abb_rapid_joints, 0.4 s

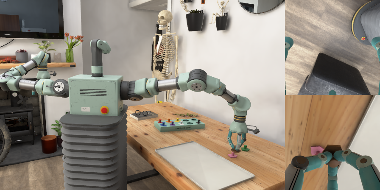R joints 53 121 -108 65 -64 68 -24, -49 -787 83, 0 0 -100, -38 93 0, 8, tips 0 -9 145, 10 5 146, -12 7 146. L joints 158 89 -124 121 -145 165 -128, 276 458 288, 0 0 -100, 0 -100 0, 142, tips 0 82 147, 71 -41 147, -71 -41 147. Torso joints 305. Base. Camera -1244 -362 609, 98 8 -21, 8 -100 2
T_ROB_R: MoveAbsJ [53.2,121.2,-108.4,64.6,-63.6,67.5,-24.2], vmax, fine, tool0;
T_ROB_R: g_MoveTo 7.6;
T_ROB_R: Set_thumb [0.0,-9.4,145.4];
T_ROB_R: Set_index [10.2,5.5,145.7];
T_ROB_R: Set_middle [-12.4,7.4,145.7];
T_ROB_L: MoveAbsJ [158.2,88.8,-123.8,121.4,-144.6,164.9,-127.8], vmax, fine, tool0;
T_ROB_L: g_MoveTo 142.1;
T_ROB_L: Set_thumb [0.0,82.0,146.6];
T_ROB_L: Set_index [71.1,-41.0,146.5];
T_ROB_L: Set_middle [-71.1,-41.0,146.5];
Set_torso [305.0];
Set_base [0.0,0.0,0.0];

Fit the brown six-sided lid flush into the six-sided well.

T_ROB_R: MoveAbsJ [40.7,121.4,-90.4,81.6,-70.3,63.3,1.1], vmax, fine, tool0;
T_ROB_R: g_MoveTo 28.5;
T_ROB_R: Set_thumb [0.0,17.2,126.6];
T_ROB_R: Set_index [-23.4,-13.3,114.7];
T_ROB_R: Set_middle [20.5,-11.9,116.5];
T_ROB_L: MoveAbsJ [158.0,89.0,-123.8,121.5,-144.2,164.3,-127.3], vmax, fine, tool0;
Set_torso [307.1];
Set_base [0.1,0.0,0.0];
